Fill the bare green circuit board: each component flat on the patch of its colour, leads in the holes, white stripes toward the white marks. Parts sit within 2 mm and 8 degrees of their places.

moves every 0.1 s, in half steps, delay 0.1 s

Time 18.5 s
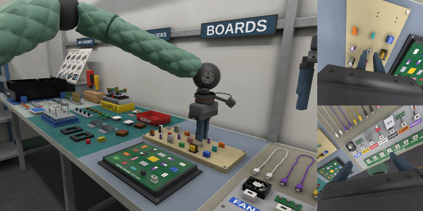C513 R574527325500600500549500413110e589491201 L538574411500600499431499428019e420468414

L499508497
L499502497
hold
hold
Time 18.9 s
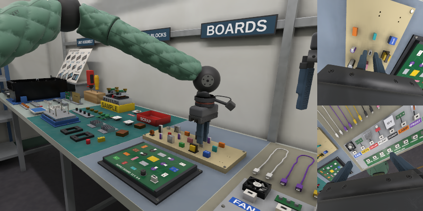C513 R574527325500600500549500413110e589491201 L538576411500600500431500428019e421469415

hold
L499504497
L499512497
L499516497
L499512497
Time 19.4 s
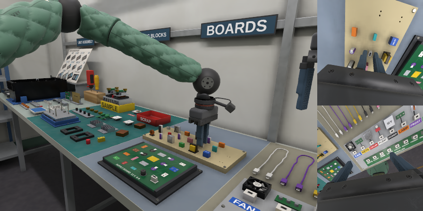C513 R574527325500600500549500413110e589491201 L538579411500600500431500428019e422470415

L499506497
hold
hold
L499494497500500500481
hold
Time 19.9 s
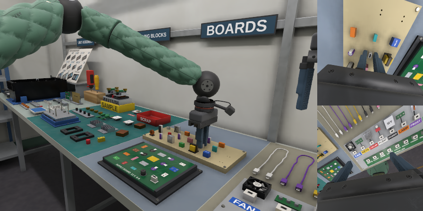C513 R574527325500600500549500413110e589491201 L538580411500600500431500428019e422471415

hold
hold
hold
hold
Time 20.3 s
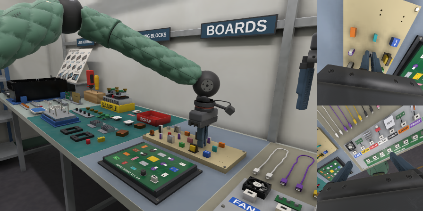C513 R574527325500600500549500413110e589491201 L538580411500600500431500428008e422471415

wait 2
L499488497
L499476497
L498458495500496500500
L492446487500490500500
L474454464500468500500
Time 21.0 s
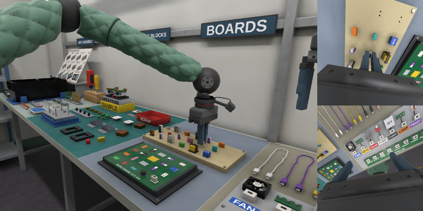C513 R574527325500600500549500413110e589491201 L538576411500600500432500427008e421469414

L456472438500444500500
L441488419500424500500
L434494408500414500500
L430496402499408502500
